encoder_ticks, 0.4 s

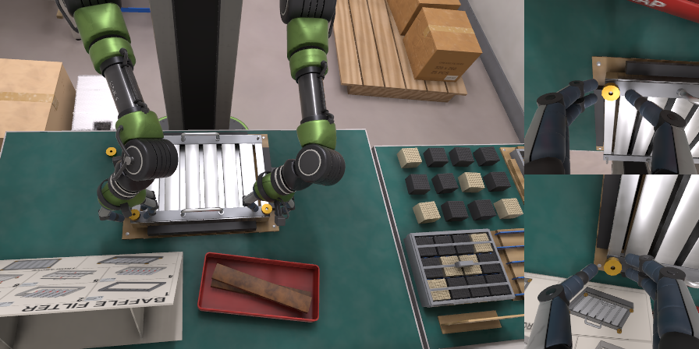R joints -20 6 72 -40 -83 -80, 476 -152 60, -1 1 -100, -28 96 1, 38, tips 0 -28 146, 12 27 147, -12 27 147. L joints 1 5 73 40 -83 80, 472 159 60, -1 1 -100, -3 -100 -1, 38, tips 0 28 145, 12 -27 147, -12 -27 147. Torso joints 829. Base. Camera 787 3 877, -44 16 -88, 9 99 14
1823,2111,2868,1596,1104,1143,38,0,-28,146,12,27,147,-12,27,147,2058,2101,2879,2501,1107,2961,38,0,28,145,12,-27,147,-12,-27,147,829,0,0,2048

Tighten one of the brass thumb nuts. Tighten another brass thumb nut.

1873,2006,2980,1727,1517,529,23,0,-20,146,12,17,147,-12,17,147,2007,1996,2989,2364,1520,3580,26,0,21,145,12,-19,147,-12,-19,147,829,0,0,2048
